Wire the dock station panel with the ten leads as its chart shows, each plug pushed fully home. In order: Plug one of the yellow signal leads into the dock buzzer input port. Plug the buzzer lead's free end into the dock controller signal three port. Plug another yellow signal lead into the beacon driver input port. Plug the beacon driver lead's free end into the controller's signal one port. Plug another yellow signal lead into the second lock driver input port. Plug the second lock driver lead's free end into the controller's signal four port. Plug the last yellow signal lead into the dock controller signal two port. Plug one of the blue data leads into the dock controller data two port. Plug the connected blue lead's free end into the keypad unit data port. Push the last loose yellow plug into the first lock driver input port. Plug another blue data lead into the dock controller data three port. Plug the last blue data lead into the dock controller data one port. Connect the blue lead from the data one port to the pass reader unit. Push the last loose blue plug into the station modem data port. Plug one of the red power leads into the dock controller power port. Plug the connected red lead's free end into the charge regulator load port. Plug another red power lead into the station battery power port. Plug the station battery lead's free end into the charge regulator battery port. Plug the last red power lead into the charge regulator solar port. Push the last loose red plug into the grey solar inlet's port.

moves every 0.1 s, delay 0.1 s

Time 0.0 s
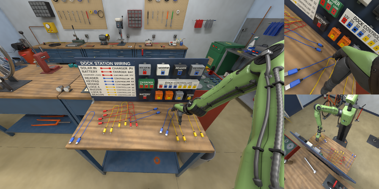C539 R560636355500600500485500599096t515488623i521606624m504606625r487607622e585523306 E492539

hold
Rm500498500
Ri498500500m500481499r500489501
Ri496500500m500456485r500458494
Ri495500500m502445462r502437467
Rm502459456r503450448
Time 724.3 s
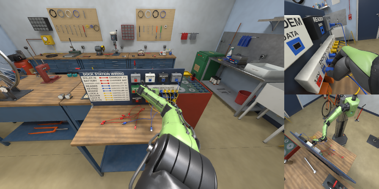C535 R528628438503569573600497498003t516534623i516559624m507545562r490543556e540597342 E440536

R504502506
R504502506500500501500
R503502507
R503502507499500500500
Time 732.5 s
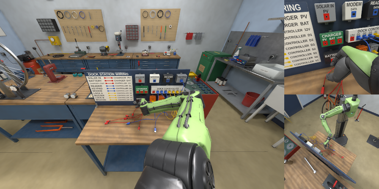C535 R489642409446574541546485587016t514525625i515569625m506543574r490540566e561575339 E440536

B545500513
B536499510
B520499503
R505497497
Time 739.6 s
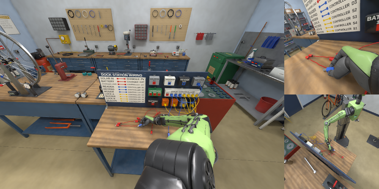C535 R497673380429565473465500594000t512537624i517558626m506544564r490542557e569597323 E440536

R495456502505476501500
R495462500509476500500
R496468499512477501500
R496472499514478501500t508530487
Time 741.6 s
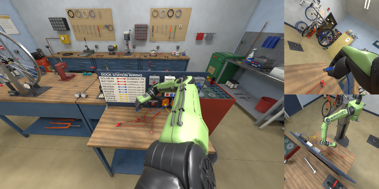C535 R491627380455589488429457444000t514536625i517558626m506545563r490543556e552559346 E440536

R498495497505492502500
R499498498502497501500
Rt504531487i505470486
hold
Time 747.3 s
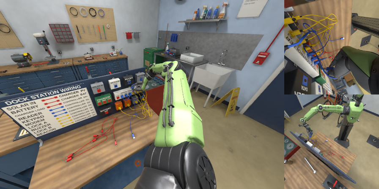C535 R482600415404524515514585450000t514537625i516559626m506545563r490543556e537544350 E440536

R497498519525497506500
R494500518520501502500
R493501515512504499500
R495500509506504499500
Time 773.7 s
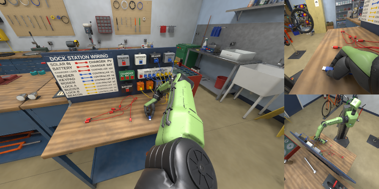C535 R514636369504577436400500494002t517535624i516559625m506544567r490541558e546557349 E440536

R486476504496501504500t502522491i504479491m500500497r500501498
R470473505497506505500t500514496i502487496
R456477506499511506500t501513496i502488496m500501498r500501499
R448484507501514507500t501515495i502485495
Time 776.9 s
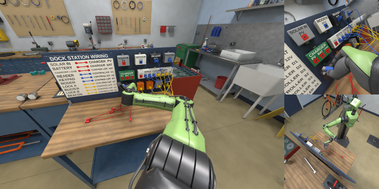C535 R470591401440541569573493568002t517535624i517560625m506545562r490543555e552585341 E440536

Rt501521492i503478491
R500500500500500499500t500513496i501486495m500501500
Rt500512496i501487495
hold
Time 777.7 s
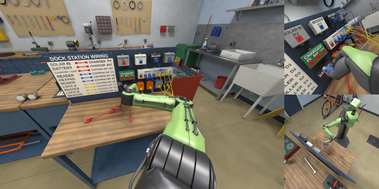C535 R472592401443541571576494564003t516535624i516561626m506545562r490543555e552586341 E440536

hold
R500497500
R500492500e500493500
R500486499e500485500
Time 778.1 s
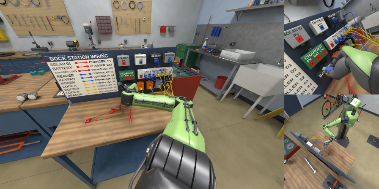C535 R472592401443541571576493564003t516535624i515561626m506545562r490543555e552586341 E440536

R500480499e501479500
R500476499e500478500
R500472500e498478501
R500474500e499478501
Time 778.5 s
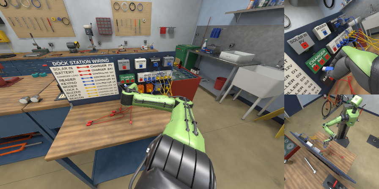C535 R472591401443541571576493564003t516535624i515561626m506545562r490543555e551587341 E440536

R501477500e500478500
R501477500e500478500
R501476500e500478500
R500478500e500478500
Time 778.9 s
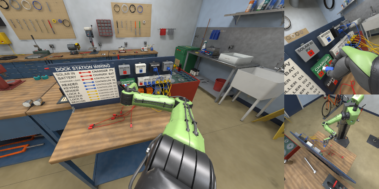C535 R472590401444541572577493564003t516535624i515561626m506545562r490543555e551587341 E440536

R500477499e500478500
R501478499e501477500
R501478500e501477500
R501477500e500478500
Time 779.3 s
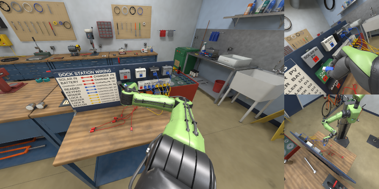C535 R472591401444541572577493564003t516535624i515561626m506545562r490543555e551587341 E440536

R500477500e500478500
R500477500e500478500
R500478500e500478500
R501481499e502477500
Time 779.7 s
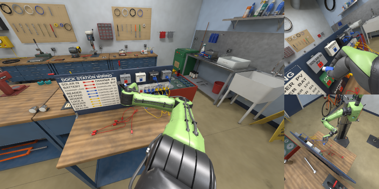C535 R472591401444541572576493564003t516535624i515561626m506545562r490543555e551587341 E440536

R501487499e502480499
R500492500e501489500
hold
hold
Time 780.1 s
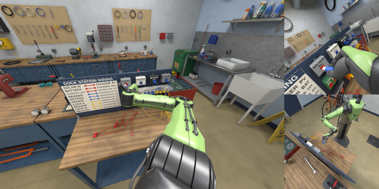C535 R473592401443541571576494564003t516535624i515561626m506545562r490543555e552586341 E440536

R501503510498502500500
R506505521497506499500t502517494i504480492
R518503529494513496500t502519493i504478491
R530499533491519493500t502520493
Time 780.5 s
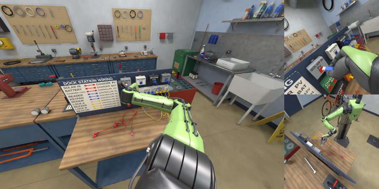C535 R475594407449545573580495560003t516535624i517560626m506545562r490543555e550589341 E440536

R535497527488522493500t503523491i503476489
R537498520486522493500t503527489i504472487
R536503517484520495500t504531486i506469484
R533509516482518497500t504535482i507465481
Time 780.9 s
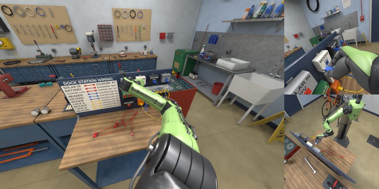C535 R491594418478563574594495533003t517535624i516560625m506546562r490543555e539593343 E440536

R524512514484513499500t505538479i508462477
R514512511489507500500t505542476i509459474
R507507506495503500500t505538479i509461476
Rt504531485i507466483m500500499
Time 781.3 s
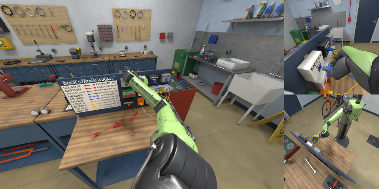C535 R499600424490578562598499518002t517536624i516560625m506546562r490543555e530593345 E440536

Rt502524490i505473488r499501499
R501499499t501519493i504478491
hold
Rm500500501r500500501
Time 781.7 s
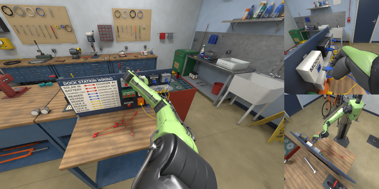C535 R500600424490578562598498518003t517535624i516560626m507545561r489544555e530593345 E440536

hold
hold
hold
hold
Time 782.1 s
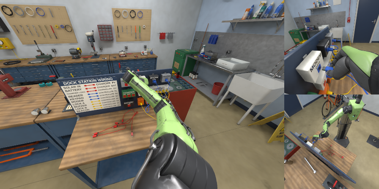C535 R500600424490578562598498518003t517535624i516560625m507545562r489544556e530593345 E440536

hold
hold
hold
hold
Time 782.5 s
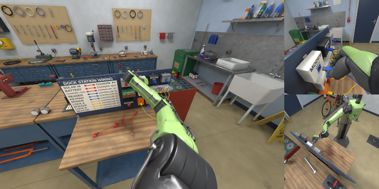C535 R500600424490578562598498518003t517535624i516560625m507545562r489544556e530593345 E440536

hold
hold
hold
hold
hold
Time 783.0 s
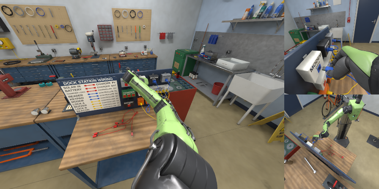C535 R500600424490578562598498518003t517535624i516560625m507545562r489544556e530593345 E440536

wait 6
R499499502
R498499504500499501500
R498500504
R499500503500499500500
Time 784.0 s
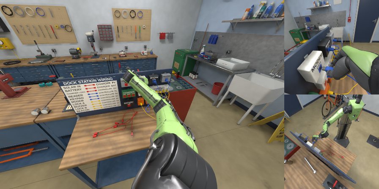C535 R499600425489578562598499519003t517535624i516560625m507545562r489544556e530593345 E440536

R499499502500499500500
R500499502
hold
hold
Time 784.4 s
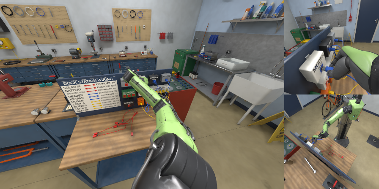C535 R499600426488578561598499520003t517535624i516560625m507545562r489544556e529593345 E440536

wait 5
R499500500
R498500501500499500500
hold
R499500502
R499500502501499500500
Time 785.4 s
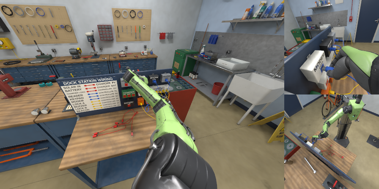C535 R499600427488578561598499520003t517535624i516560625m507545562r489544556e529593345 E440536

R499500502
hold
R499500501
hold
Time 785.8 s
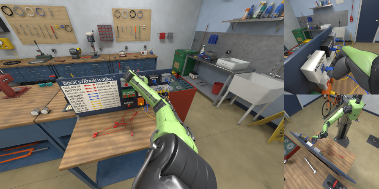C535 R499600428487577562598499521003t517535624i516560625m507545562r489544556e529593345 E440536

Rt502522491i504476490r500499500
Rt502527489i505472487
Rt503531486i505468483
R498500501500500500500t504534483i505464480
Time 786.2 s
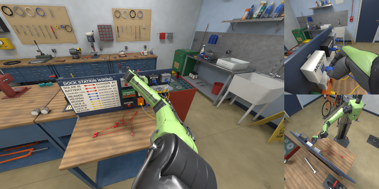C535 R499600428487577562598500521002t517536624i518560626m507546562r489543556e529593345 E440536

hold
R499500500
Rt504537480i508462478
Rt505539479i509460476
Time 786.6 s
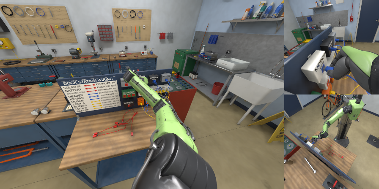C535 R499600428487577562598500521002t517536624i516560625m507546562r489543556e529593345 E440536

Rt503532484i507466482r500501499
Rt502524490i505473488m500500499
Rt501519493i504478491
R499500501t502521492i505476490
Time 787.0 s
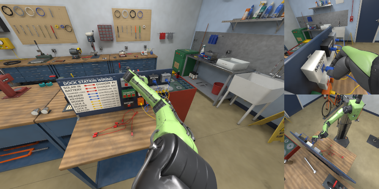C535 R499600428487577562598500521002t517536624i516560625m507545562r489544555e529593345 E440536

R499500503t502526489i505472487m500500501r500500501
R499500504500499501500t502522491i505476490
R499500504t503526489i506472487
R499501505t504530486i507468484
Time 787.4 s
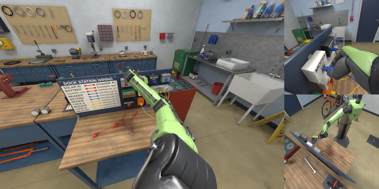C535 R499600428486577562598500522003t516535624i515560625m507545562r489544555e528592346 E440536

R498501505501499501500t505534483i508464481
R498501505t506538480i509461477r500499500
Rt507541476i510458473
hold
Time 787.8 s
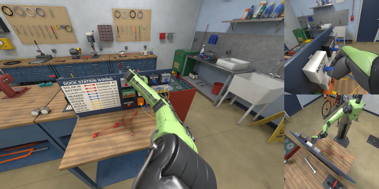C535 R498600429485577562597501522002t515536624i516560625m507545562r489544556e528592346 E440536

Rt507540477
hold
hold
hold
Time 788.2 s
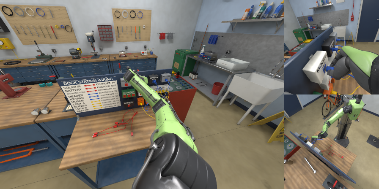C535 R498600430485577562597501522001t515537624i515561625m507546562r489543556e528592346 E440536

hold
hold
R499502503
R499503504501500501500
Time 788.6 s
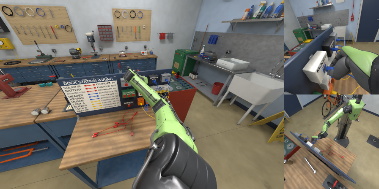C535 R498600430485577562597501522001t515537624i515561625m507546562r489543556e528592346 E440536

R498503505501500502500
R497503506501500502500t508538478
R497503507501500502500
R497503508501500502500
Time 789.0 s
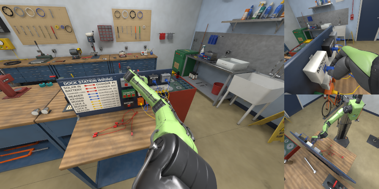C535 R498600431484576563598502522001t515538623i515562625m507546563r489543556e528593346 E440536

R497503508501500502500
R496504509t509536480
R496504509501499501500
Rt507537478i509457475
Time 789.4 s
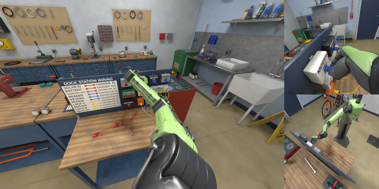C535 R497600432483575564598504521000t513538623i515562625m507546563r489543556e527593347 E440536

hold
hold
hold
R496504507
R495505507
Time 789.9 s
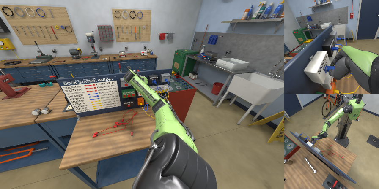C535 R497600432483575564598504521000t512539622i515563626m507546563r489543556e527593347 E440536

R495505508501498501500
R494506508
R494505508501498501500
R494505508t509535480i510455474
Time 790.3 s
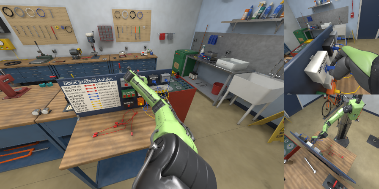C535 R497600432482574565598504522000t512540622i515564626m507546563r489543556e527593347 E440536

R494505508
R494505508500498500500
hold
hold
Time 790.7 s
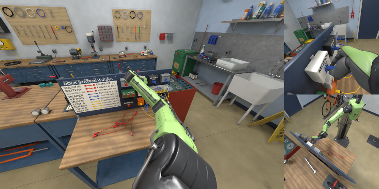C535 R497600432482574565597504522000t512541622i515565626m507546563r489543556e527593347 E440536

R494505508
R493505509500498501500
R492505509
R492505509501498502500
R492505509
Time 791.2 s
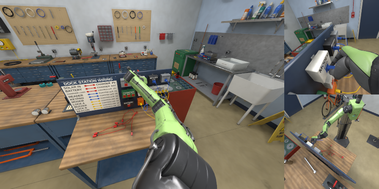C535 R496600432481573565597505523000t512542622i515566626m507546563r489543556e527593347 E440536

hold
R493505509
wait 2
R500502503500501499500t506525487i507462484
R505499498500502497500t502509497i502486497
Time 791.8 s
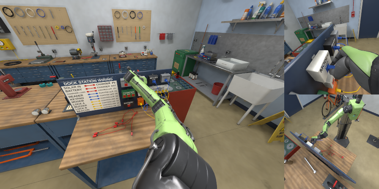C535 R496600433481573566597505523000t512543621i515567626m507546563r489543556e526593347 E440536

R505498498500502497500t499500500i500501500
R503498497t499500499i499504500
R503498497t500500499i500505500
R502496498t500499499i500505500
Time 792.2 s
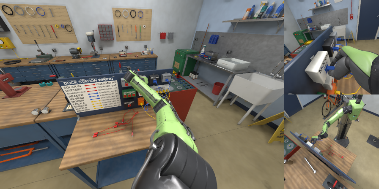C535 R499600430485573566598502520003t512538623i515567626m507546563r489543556e530592345 E440536

R500488496502499499500t501492500i500501499m500498504r500498504
R498477494504498499500t503491501i500497500m500499506r500499505
R495464489507496498500i500496500m500500506r500500506
R493454485510494498500m500500503r501499506
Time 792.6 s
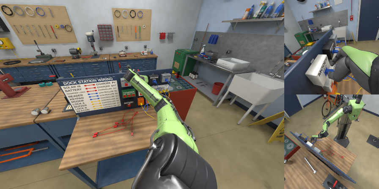C535 R498594429485571568598501521011t513531623i515569626m507544566r489541559e531591345 E440536

R492450484512492497500m500500502
R492451485513491496500m500500502r500499503
R490452484514490496500
R487453482515489495500m499500502r500500501
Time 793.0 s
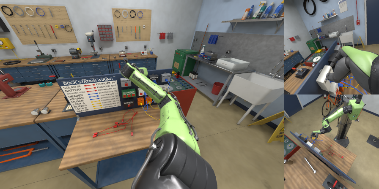C535 R495573423479559578595492531014t515527624i515567626m507544570r490540565e537585347 E440536

R485455479515488495500m499500502
R483456477515487494500m500500502
R481459474515486494500m500500502
R481463473514487494500m500500502
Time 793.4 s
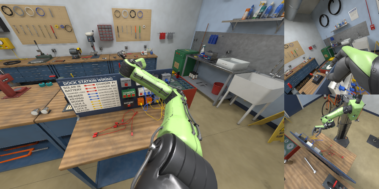C535 R489552414469543585586476544014t515527624i515567626m506544572r490540566e543576347 E440536

R484472477511489495500
R488482483508492496500
R493492492504496498500m500500501
R497497498
